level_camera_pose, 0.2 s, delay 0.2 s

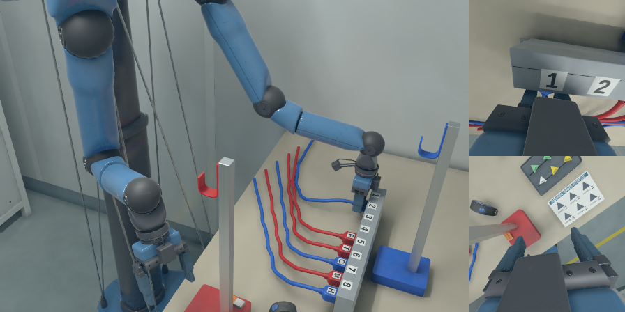R -134 858 759, 22 94 -26, -77 0 -63, 94. L 398 997 1217, -1 100 1, -44 0 -90, 33. Base. Camera 1051, 1 56 83, 100 -1 0
R467715440522594474423500437094 L599749554499600501456500410033 B500500500

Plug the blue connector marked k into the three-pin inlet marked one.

L604749552503600499454500411000
